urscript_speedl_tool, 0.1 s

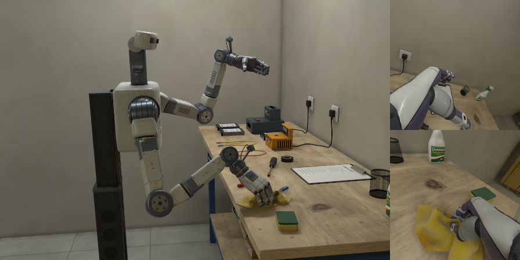R 258 620 1473, 36 91 21, 60 -5 -80, 0, tips 16 45 121, 20 61 126, 4 58 125, -12 52 119, -27 55 109. L 289 162 1976, 24 39 -89, -97 3 -24, 96, tips 15 12 123, 21 -106 124, 4 -106 125, -13 -107 122, -28 -104 102. Base. Camera 1543, -1 22 97, 100 3 0

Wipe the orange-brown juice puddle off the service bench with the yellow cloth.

speedl(in_tool([-0.100, -0.066, -0.053, 0.00, 0.00, 0.00]), a=5) # right
rq_move(255) # right
set_thumb([0.002, 0.010, -0.008]) # right
set_index([0.000, 0.000, 0.000]) # right
set_middle([0.000, 0.000, 0.000]) # right
set_ring([0.000, 0.000, 0.000]) # right
set_little([0.000, 0.000, 0.000]) # right
speedl(in_tool([0.000, 0.000, 0.000, 0.00, 0.00, 0.00]), a=5) # left
rq_move(0) # left
set_thumb([0.000, 0.000, 0.000]) # left
set_index([0.000, 0.000, 0.000]) # left
set_middle([0.000, 0.000, 0.000]) # left
set_ring([0.000, 0.000, 0.000]) # left
set_little([0.000, 0.000, 0.000]) # left
set_base([0.000, 0.000, 0.00])
